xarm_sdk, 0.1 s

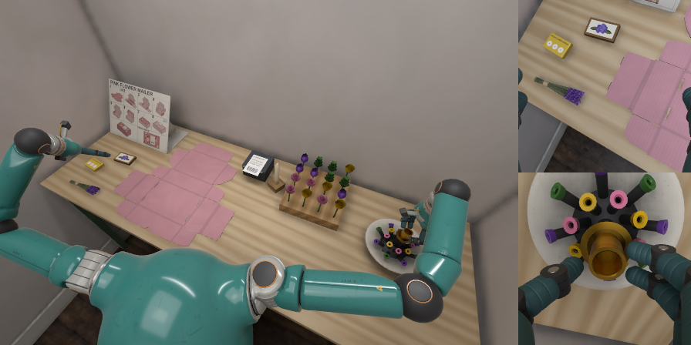R 317 -696 147, 0 0 -100, 100 1 0, 35, tips 0 -26 145, 12 26 147, -12 25 146. L 457 465 302, 60 23 -77, 8 -97 -23, 126, tips 0 75 145, 12 -74 147, -12 -74 147. Base. Camera -89 -236 898, 64 8 -76, 10 -100 -2
right.set_servo_cartesian([317.3, -696.0, 146.9, 179.8, -0.1, 90.5])
right.set_gripper_position(234)
right.move_thumb(0.0, -26.4, 145.3)
right.move_index(11.5, 25.6, 146.6)
right.move_middle(-11.5, 25.3, 146.5)
left.set_servo_cartesian([456.6, 465.2, 302.1, -163.4, -36.6, -5.7])
left.set_gripper_position(850)
left.move_thumb(0.0, 75.1, 145.5)
left.move_index(11.5, -74.1, 146.5)
left.move_middle(-11.5, -74.1, 146.5)
base.move(0.0, 0.0, 0.0)

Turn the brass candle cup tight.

right.set_servo_cartesian([318.0, -696.6, 146.9, 179.8, -0.1, 120.8])
right.set_gripper_position(236)
right.move_thumb(0.0, -25.8, 145.2)
right.move_index(11.5, 25.5, 146.6)
right.move_middle(-11.5, 24.5, 146.4)
left.set_servo_cartesian([456.7, 465.1, 302.2, -163.3, -36.7, -5.7])
